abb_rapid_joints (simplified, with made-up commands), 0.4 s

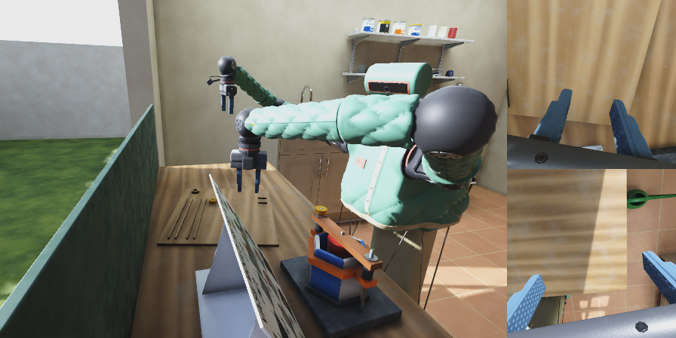R joints 132 80 -101 110 -72 116 -147, 568 -558 1174, 0 0 -100, 0 -100 0, 110. L joints 116 31 -106 111 110 -81 -42, 681 24 999, 0 0 -100, -90 45 0, 44. Torso joints 531. Camera 991 786 1344, -37 -87 -32, -92 38 3
T_ROB_R: MoveAbsJ [131.8,80.4,-100.6,110.3,-72.1,115.8,-146.6], v10, fine, tool0;
T_ROB_R: g_MoveTo 110.0;
T_ROB_L: MoveAbsJ [116.0,31.4,-106.2,110.8,109.6,-80.6,-41.8], v10, fine, tool0;
T_ROB_L: g_MoveTo 44.0;
Set_torso [530.8];

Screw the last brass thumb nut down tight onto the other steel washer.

T_ROB_R: MoveAbsJ [131.9,80.3,-100.6,110.3,-72.0,115.9,-146.5], v10, fine, tool0;
T_ROB_L: MoveAbsJ [116.1,26.5,-108.1,107.3,110.4,-78.1,-23.8], v150, fine, tool0;
Set_torso [529.8];
